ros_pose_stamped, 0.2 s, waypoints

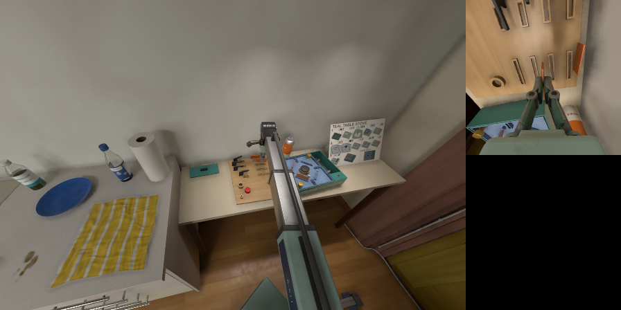R 607 611 89, 0 0 -100, 64 77 0, 3. Base. Camera 10 231 789, 48 53 -70, 74 -67 0
pose: {position: {x: 0.6071, y: 0.6108, z: 0.0891}, orientation: {x: -0.338, y: -0.941, z: 0.002, w: 0.001}}
gripper: {position: 0.0027}
base: {forward: 0.0000, left: 0.0000, turn_left: 0.000}

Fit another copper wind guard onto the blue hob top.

pose: {position: {x: 0.6272, y: 0.5735, z: 0.1301}, orientation: {x: -0.258, y: -0.966, z: 0.002, w: 0.000}}
gripper: {position: 0.0000}
base: {forward: -0.0002, left: 0.0001, turn_left: 0.000}
